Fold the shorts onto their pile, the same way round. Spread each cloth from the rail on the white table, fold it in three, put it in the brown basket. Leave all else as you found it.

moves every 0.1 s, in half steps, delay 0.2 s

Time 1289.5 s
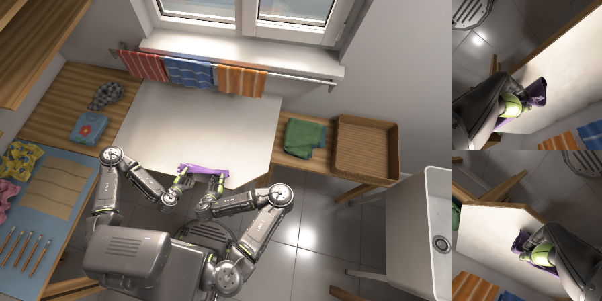C567 R475749319523510597498599490000t514540626i520554627m503551627r487547622l472549609e532706286 L431748330524510597502401510000t510458624i519447626m502448627r487452622l473451609e364705327

hold
R500492504498500500500 L500492502498500502500
R501484508494500503500 L503484508494500503500
R503474516490502503500 L505476516490500503500
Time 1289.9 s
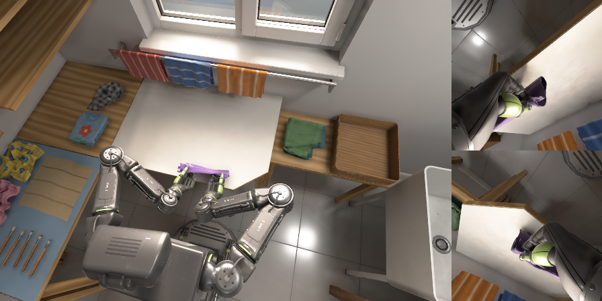C567 R475749319523510597498599490000t514540626i520554627m503551627r487547622l472549609e532706286 L431748330524511597502401510000t510458624i519447626m502448627r487452622l473451609e365705327

R504468522486502503500 L508470519488500503500
R504464526484500503500 L508464525486500503500
R507462529484500505500 L509464529484500503500
R507464529484500505500 L507466529482500504500
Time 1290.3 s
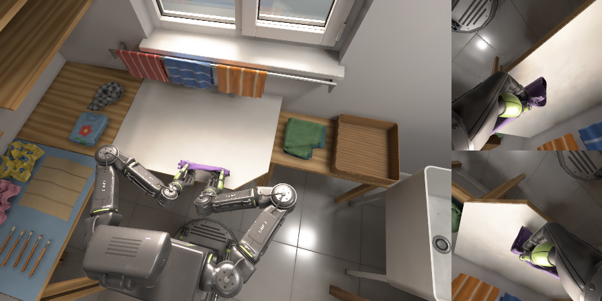C567 R476743323524519595496598481000t514540626i520554627m503551627r487547622l472549609e535700285 L432742334523519595505402518000t510458624i519447626m502448627r487452622l473451609e362699327

R507470528484500503500 L507470528484500503500
R504476522488500503500 L506476522488500503500
R503484516492500503500 L503484516492500503500
R503490508496500502500 L503490508496500500500
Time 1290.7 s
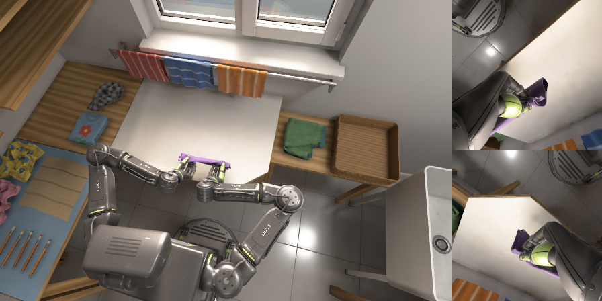C567 R478737330523531592493595470000t514540626i520554627m503551627r487547622l472549609e537695283 L434736340523531592507405530000t510458624i519447626m502448627r487452621l473451609e359694326

hold
hold
hold
hold
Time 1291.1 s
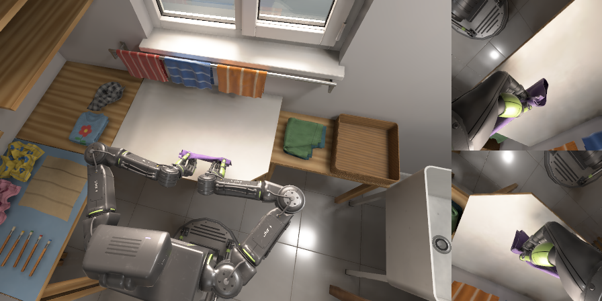C567 R478736331523534591491594467000t514540626i520554627m503551627r487547622l472549609e537694283 L434735342522534591508406533000t510458624i519447626m502448627r487452621l473451609e359693326

B501497499
B503492498
B506486497
B510480495
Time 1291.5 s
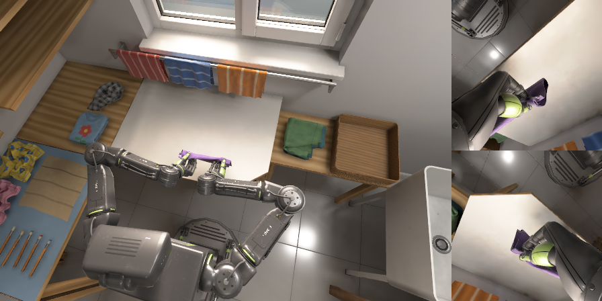C567 R479736331523534591492594467000t514540626i520554627m503551627r487547622l472549609e539694282 L435735342523534591508406533000t510458624i519447626m502448627r487452621l473451609e361693326

B512473494
B514467493
R502498496 B517462491
B519458490
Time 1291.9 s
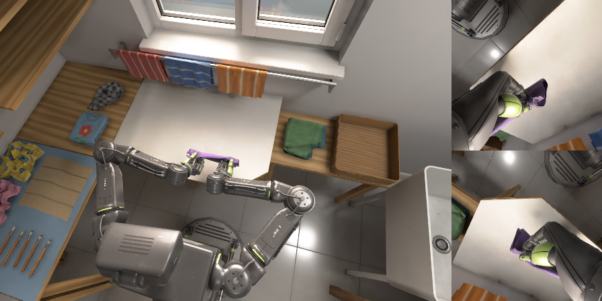C567 R491736333524534591491594467000t514540626i520554627m503551627r487547622l472549609e552694282 L448735344524534591508406533000t510458624i519447626m502448627r487452621l473451609e375693330

B521453489
B522449488
B524445487
B526442486
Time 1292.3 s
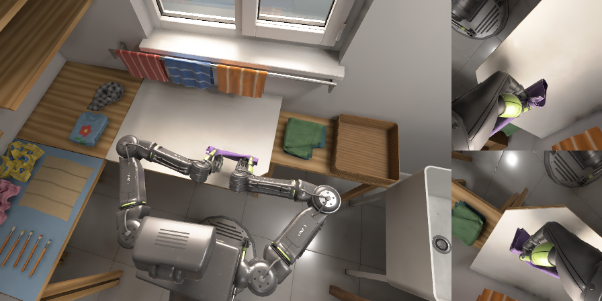C567 R515736334527534590490594468000t514540626i520554627m503551627r487547622l472549609e576694282 L472735347527534590509406533000t510458624i519447626m502448627r487452621l473451609e400693335

B527439486
B527437485
B528435485
B528435485
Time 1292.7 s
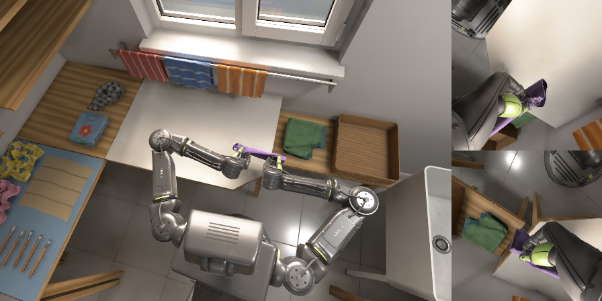C567 R548736335531534589489594468000t514540626i520554627m503551627r487547622l472549609e607694281 L506735350531534589511406532000t510458624i519447626m502448627r487452621l473451609e434693341

B528435485
B528435485
B528436485
L498498499 B528437485
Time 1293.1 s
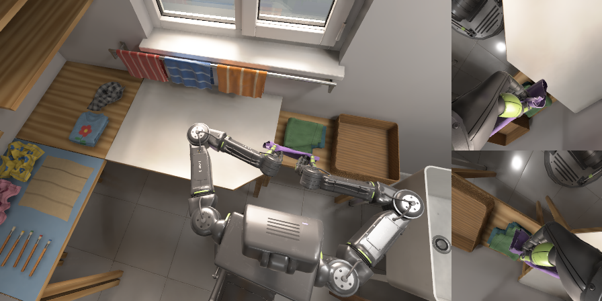C567 R584736334535534587487594469000t514540626i520554627m503551627r487547622l472549609e640694277 L543735351535534587513406532000t510458624i519447626m502448627r487452621l473451609e470693346

B527439485
B525441486
B524444487
B523449488
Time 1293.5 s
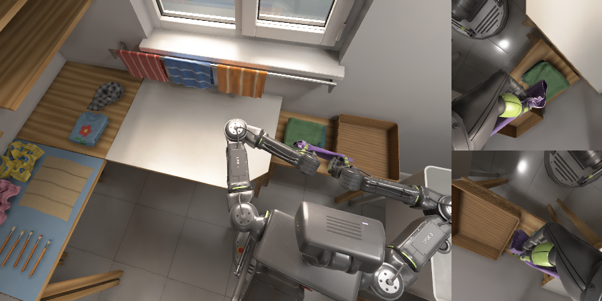C567 R619736332539534586486594469000t514540626i520554627m503551627r487547622l472549609e671694273 L578735351539534586514406531000t510458624i519447626m502448627r487452621l473451609e504693349

B521453489
B518458490
B516463492
B515467493
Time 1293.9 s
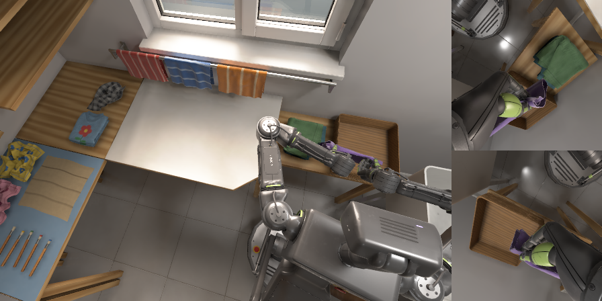C567 R644736329542534584484594470000t514540626i520554627m503551627r487547622l472549609e690694269 L603735349541534584515406530000t510458624i519447626m502448627r487452621l473451609e526693350

B512473494
B509479495
B507485496
B504492498
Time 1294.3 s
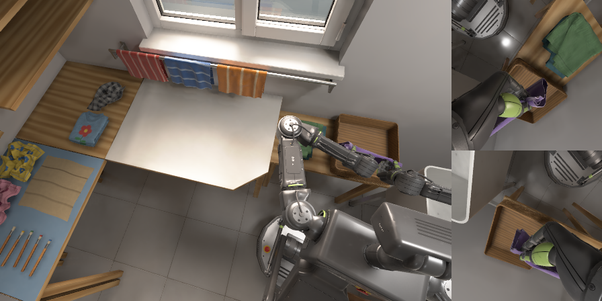C567 R663736327544534583484594470000t514540626i520554627m503551627r487547622l472549609e710694265 L624735348544534583516406530000t510458624i519447626m502448627r487452621l473451609e547693350

hold
hold
hold
hold
